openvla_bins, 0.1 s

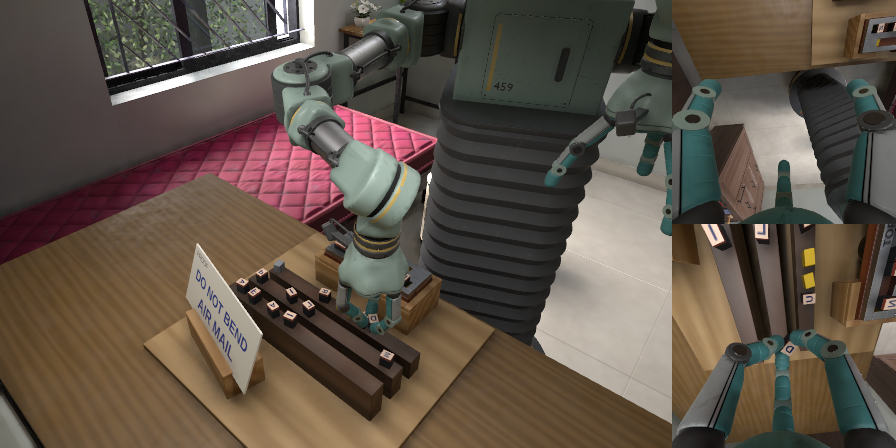R 50 140 713, -1 77 64, 98 -12 17, 11, tips 0 -8 147, 15 8 149, -14 6 148. L 366 -46 612, 0 81 58, -95 -18 24, 142, tips 0 82 147, 71 -41 147, -71 -41 147. Base. Camera 659, 0 -82 -58

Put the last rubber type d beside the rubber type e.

133 124 133 131 100 109 0 128 128 128 128 128 128 128 128 128 128 128 128 128 128 128 255 128 128 128 128 128 128 128 128 128 128 128 128
